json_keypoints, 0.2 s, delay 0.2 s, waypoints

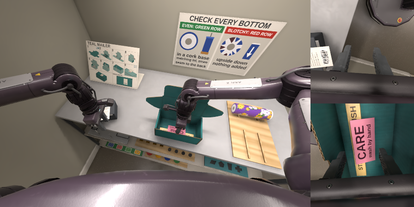R 412 -133 81, -5 1 -100, 97 -24 -5, 62. L 382 252 171, -10 -11 -99, -99 -3 11, 41. Base. Head 0 54. Camera 129 1 705, 58 0 -82, 0 -100 0
{"right": {"points": [417.9, -134.5, 200.4, 372.5, -123.2, 82.6, 451.7, -142.5, 78.5]}, "left": {"points": [394.6, 264.8, 289.2, 351.9, 251.1, 173.8, 412.1, 252.6, 167.3]}, "base": [0.0, 0.0, 0.000], "head": [-0.001, 0.951]}

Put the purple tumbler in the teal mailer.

{"right": {"points": [400.8, -185.3, 265.0, 336.4, -169.5, 149.5, 448.4, -196.9, 141.1]}, "left": {"points": [394.4, 265.6, 289.1, 351.9, 251.1, 173.8, 412.1, 253.5, 167.2]}, "base": [0.0, 0.0, 0.001]}
